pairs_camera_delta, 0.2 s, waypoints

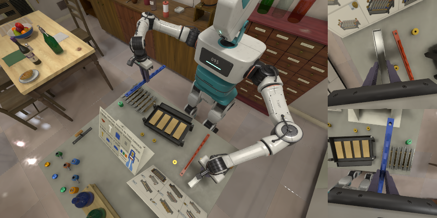R -116 -198 902, 5 50 86, -72 -58 38, 19. L 245 376 814, 4 51 86, -58 -68 44, 31. Base. Camera 986, -5 -51 -86

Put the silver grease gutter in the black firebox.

R: position x=+0 y=-1 z=-1 rotation rx=-0.1 ry=-0.1 rz=+0.0 grip=-19 | L: position x=-17 y=-50 z=-3 rotation rx=+1.0 ry=+3.3 rz=+5.6 grip=-31 | base forward=+0 left=+0 turn_left=+0.0
